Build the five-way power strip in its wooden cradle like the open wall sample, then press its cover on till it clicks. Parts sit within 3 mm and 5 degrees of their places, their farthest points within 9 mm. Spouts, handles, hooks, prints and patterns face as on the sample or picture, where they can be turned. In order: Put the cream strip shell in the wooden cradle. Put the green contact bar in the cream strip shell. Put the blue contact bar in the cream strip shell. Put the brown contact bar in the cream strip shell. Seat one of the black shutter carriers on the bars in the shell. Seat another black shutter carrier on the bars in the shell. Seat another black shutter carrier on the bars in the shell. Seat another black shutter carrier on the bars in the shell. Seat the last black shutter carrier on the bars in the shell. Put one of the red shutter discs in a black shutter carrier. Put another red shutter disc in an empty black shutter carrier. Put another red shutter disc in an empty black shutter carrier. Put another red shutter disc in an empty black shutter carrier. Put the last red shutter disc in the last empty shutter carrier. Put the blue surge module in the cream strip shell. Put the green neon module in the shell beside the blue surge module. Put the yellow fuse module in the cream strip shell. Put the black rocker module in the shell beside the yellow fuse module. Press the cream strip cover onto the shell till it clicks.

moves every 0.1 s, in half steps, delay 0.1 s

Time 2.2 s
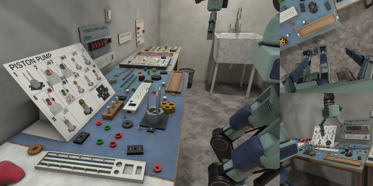C526 R585528465500600500540500591138e612400405

hold
R494500496
R484502490
R465504479500498500500
R444506467
R425508456500496500500
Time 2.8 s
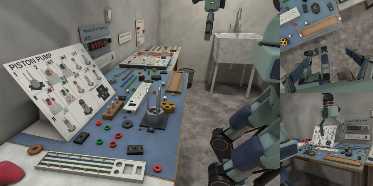C526 R579529462500600500540500592138e611400405

R415510448
R410510444500496500500
R409510442498494501500
R410510439
R413510436499496503500
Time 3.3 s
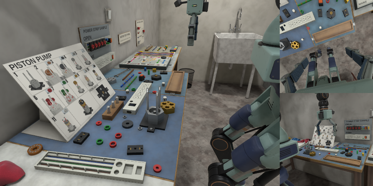C526 R556531447501600500536500593138e605401406

R416510432501496502500
R418508431501496502460
R420510428498494501460
R421510425498494501460
R427510422499496503460
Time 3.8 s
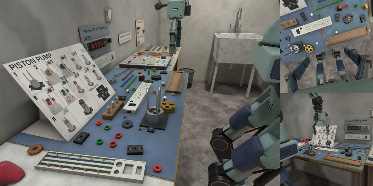C526 R534534427501600500532499595124e594403406

R431510418499496503460
R436510413498496501460
R438512410498496501500
R442512408499496503500
R444510407499494503500
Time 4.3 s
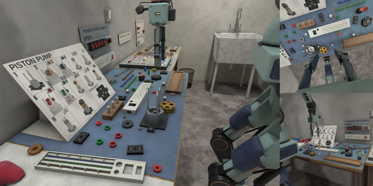C526 R516537404501600500529500596064e581408404

R446510408
R446510406500496500500
R445510409500496500500
R445510409498496501500
R445510409498496501500
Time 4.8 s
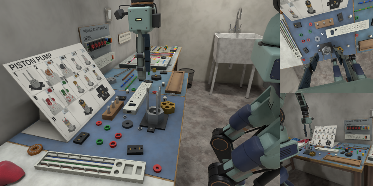C526 R501540378501600500525499597064e568414396

R444510407499494503500
R444512407e452542465
R444512407498496501500
R443512410500496500500
R445512409501496502500
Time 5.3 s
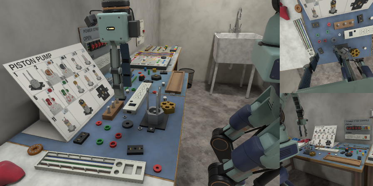C526 R486542353501600500521500598064e554426386

R446516411499496503500
R448522416498496501500
R458532432498496501500
R470540452
R483536475
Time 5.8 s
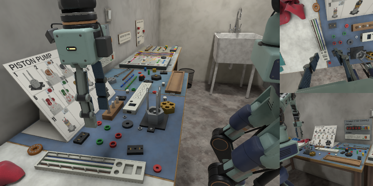C526 R473549331502600500517500598064e543444372

R494526492
R500514500
hold
hold
R500500500
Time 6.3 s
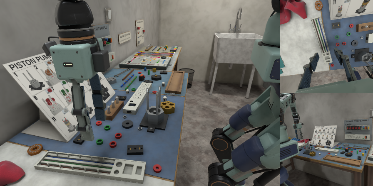C526 R471554329501600500517500598064e541449369

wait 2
R499512498
R498526496
R496548491
R492562488
R492564488501498502500
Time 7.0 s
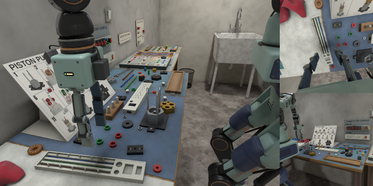C526 R471559328501600500517500599064e539452368

R495558489
R497540490
R497524495
R497510499
R500502500
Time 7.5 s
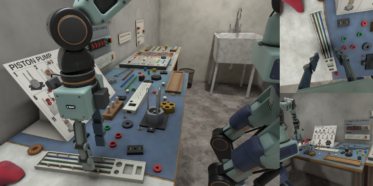C526 R470572326500600500516500599064e536462365

hold
hold
hold
R500510500
R500520500
R500530500
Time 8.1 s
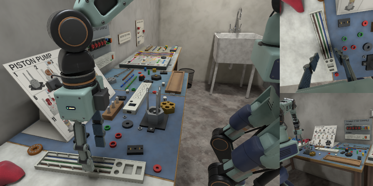C526 R470573326500600500516500599064e536462365

R500532500498500501500
R500528500
R501520502
R500508500
R500502500
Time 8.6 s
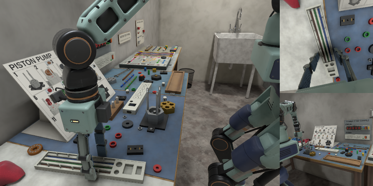C526 R470581326500600499516501599064e535467365

R500500500500500500483
hold
hold
hold
hold
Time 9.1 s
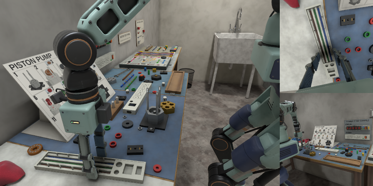C526 R470581326500600499516501599054e535467364

R500500500500500500493
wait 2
R500488500
R500472500
R504444505
R513422514500496500500
R529412528500490500500
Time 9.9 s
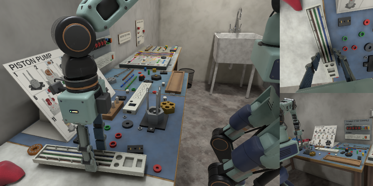C526 R470573326500600499516501599053e536462365

R548414543499484498500
R558426556501480497500e538406555
R566436563501478497500
R571446568501476497500
R572450570501476497500
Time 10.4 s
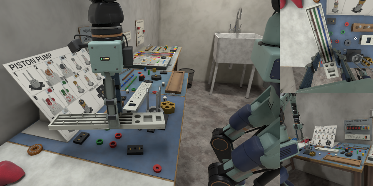C526 R485553340499600499499501600053e546437378

R572454574501474497500
R571460577501474497500
R568464580501474497500
R565466584501474497500
R563470587500474500500
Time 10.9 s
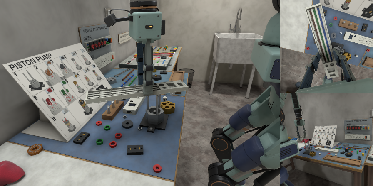C526 R504542362500600499475500597053e563418392

R560476591500476500500
R557480595501474497500
R553486596501474497500
R549492601502474499500
R545496602502476499500
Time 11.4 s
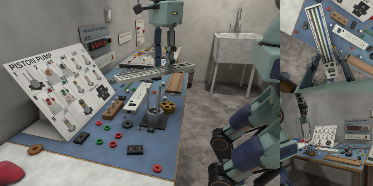C526 R519536387499600499452500588053e581407402

R541500602502476499500
R539506603502476499500
R537512604502474499500
R535518603500474500500
R530524603500476500500
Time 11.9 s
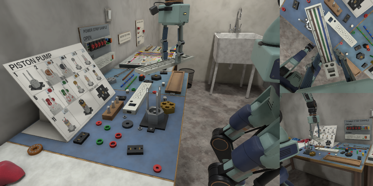C526 R530538416500600499432500574053e591405410

R528528604502476499500
R526530603502474499500
R524534604502474499500
R521540603503476501500e501530571
R519542600501476502500e502536572
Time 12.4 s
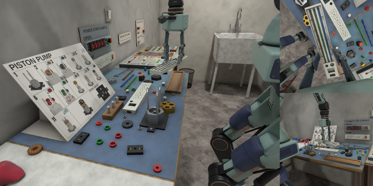C526 R537547444500600499417501556053e591410425

R518546600501474502500e501540571
R516548597503476501500e500544569
R515552591503478501500e499548567
R513554582502480499500
R511554564500484500500
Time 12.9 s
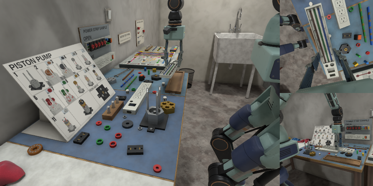C526 R542561471500600499406500535053e591421445

R507548541501490502500
R502536519503496501500
R499522503
R499510498
R502502499
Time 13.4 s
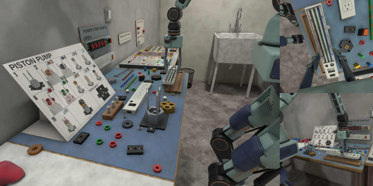C526 R542571478500600500404500529053e589431454

hold
hold
hold
R508502498
R518506496
R528512493
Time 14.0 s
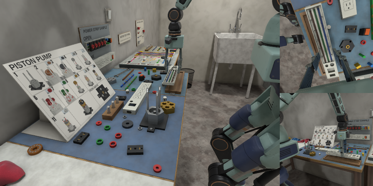C526 R544572478500600500404500529053e589431454

R531518491
R522520494
R510516497
hold
R501502497500498500500
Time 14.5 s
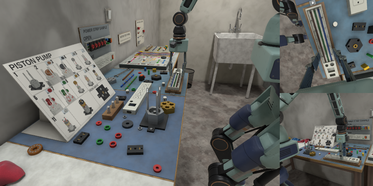C526 R549576477500600500404500529054e590432455

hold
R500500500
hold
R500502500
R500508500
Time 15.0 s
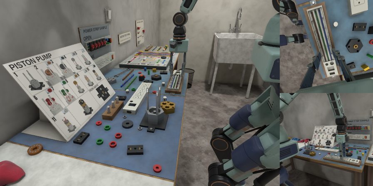C526 R549576477500600500404500528047e590432455

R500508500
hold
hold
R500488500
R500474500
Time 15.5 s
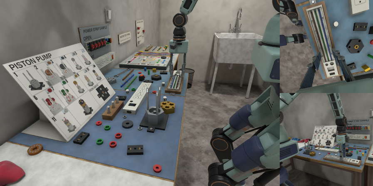C526 R549577477500600500404500528047e589432456

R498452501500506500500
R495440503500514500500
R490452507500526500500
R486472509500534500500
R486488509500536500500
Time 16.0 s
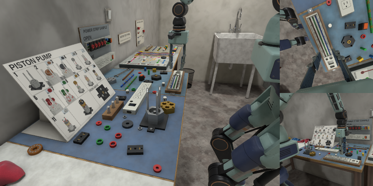C526 R548565478500600500409500542047e593425451

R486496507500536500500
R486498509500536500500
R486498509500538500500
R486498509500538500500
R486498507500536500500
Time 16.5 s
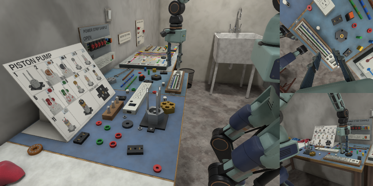C526 R544564480500600500430500571047e589425449

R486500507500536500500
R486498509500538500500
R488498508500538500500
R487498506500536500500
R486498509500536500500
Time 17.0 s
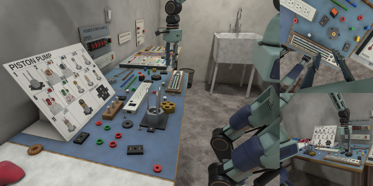C526 R540563482500600500458500591047e585426447

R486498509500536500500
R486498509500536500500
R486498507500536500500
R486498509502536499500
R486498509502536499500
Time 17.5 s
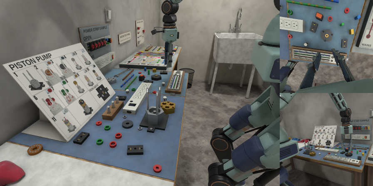C526 R536563484500600500492500600047e581427446

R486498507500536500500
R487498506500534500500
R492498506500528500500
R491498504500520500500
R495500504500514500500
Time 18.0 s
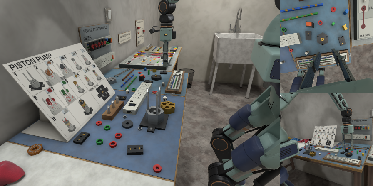C526 R533562486500600500522500598047e576429444

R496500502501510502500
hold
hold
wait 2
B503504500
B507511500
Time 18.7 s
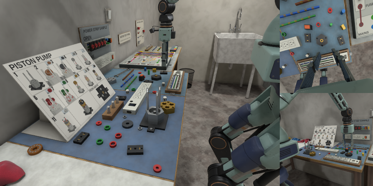C526 R532562486499600500528500596047e576429444

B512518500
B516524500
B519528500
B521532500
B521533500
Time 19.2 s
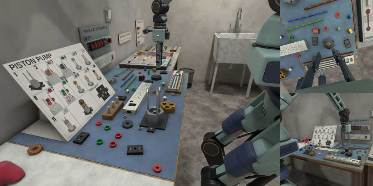C526 R522562480499600500528500596047e565429437

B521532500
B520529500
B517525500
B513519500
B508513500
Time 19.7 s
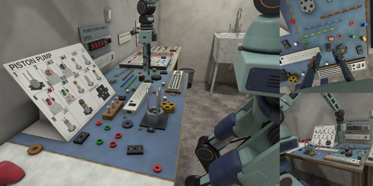C526 R505562469499600500528500596047e549429426

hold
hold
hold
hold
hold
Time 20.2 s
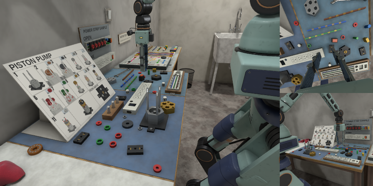C526 R502562467499600500528500596047e546429424

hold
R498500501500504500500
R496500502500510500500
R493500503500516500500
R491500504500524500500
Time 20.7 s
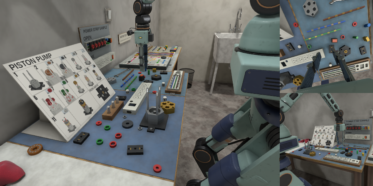C526 R502562467499600500533500594047e545429424

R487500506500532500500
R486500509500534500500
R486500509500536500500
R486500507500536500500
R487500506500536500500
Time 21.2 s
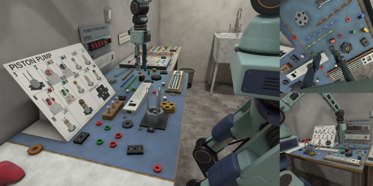C526 R498562469499600500560500580047e541431423

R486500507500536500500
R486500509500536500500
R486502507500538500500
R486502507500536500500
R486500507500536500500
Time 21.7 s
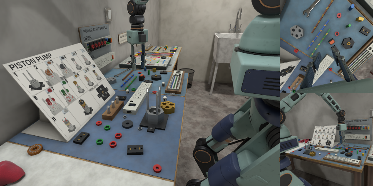C526 R494562471500600499584501554047e537433421

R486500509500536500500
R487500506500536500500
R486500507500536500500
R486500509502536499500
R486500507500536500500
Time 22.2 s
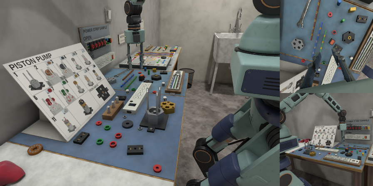C526 R490562473500600499597500523047e532436420

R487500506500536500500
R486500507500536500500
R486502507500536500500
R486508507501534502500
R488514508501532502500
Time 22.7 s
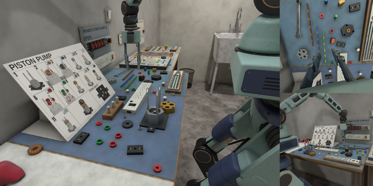C526 R487563475500600499599500488047e528440419

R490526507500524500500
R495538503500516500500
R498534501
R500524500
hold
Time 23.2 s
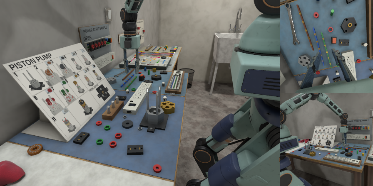C526 R485570476499600499596500472047e525446420

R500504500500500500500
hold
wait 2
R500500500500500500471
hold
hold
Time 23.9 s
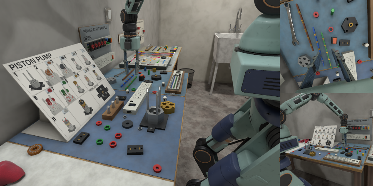C526 R485571476499600499596501472041e524447420

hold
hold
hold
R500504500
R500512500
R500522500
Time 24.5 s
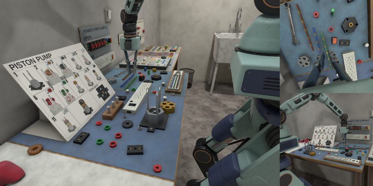C526 R485571476499600499596500472018e524447420

R501532502
R501536502
R500534500
R500526500
R500520500
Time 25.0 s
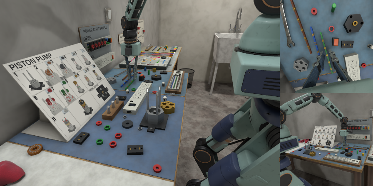C526 R485579476499600499596500472018e523452422

R498512501
hold
hold
R502500499500502500482
hold
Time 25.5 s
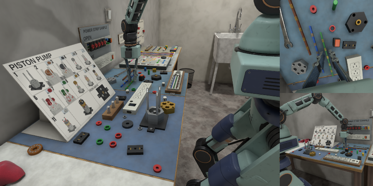C526 R485582476499600499596500472018e522454423

hold
hold
hold
hold
R500490500
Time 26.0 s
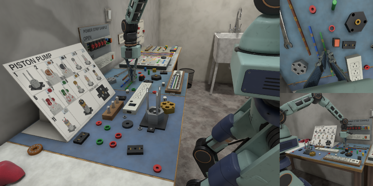C526 R485582476499600499596500471005e522454423

R500476500
R502452499
R506434499
R527424496
R550424493
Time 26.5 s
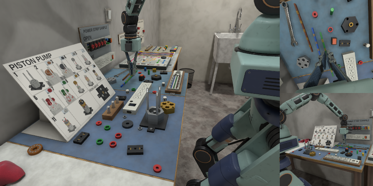C526 R486571476499600500596501471005e524447420

R575448490
R593476486499500498500
R601492484
R601494484
R601498484
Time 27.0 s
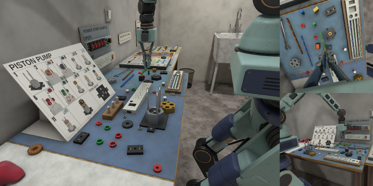C526 R509561472499600500596501471005e536431417

R601502484
R601506484
R601510484
R592522484
R576534487
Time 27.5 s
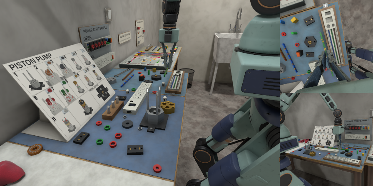C526 R537563468499600500596501471005e549422419

R547544492
R522548496
R506536499
R500524500
R500510500
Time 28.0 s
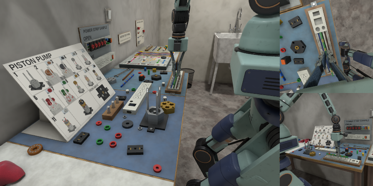C526 R546573467500600500596500471005e553426426

hold
hold
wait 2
R500502500
R500504500
R501508502503502501500
